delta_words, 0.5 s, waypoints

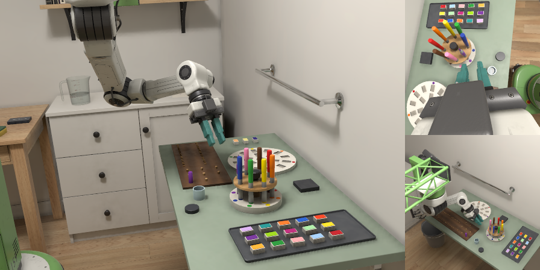R 21 402 1150, 29 78 -56, -89 1 -45, 23. Base. Camera 1334, -2 32 95, 100 5 0

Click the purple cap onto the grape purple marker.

R left 70 down 68 away 57 tipaway 30 cw 16 tipleft 10 B500500500
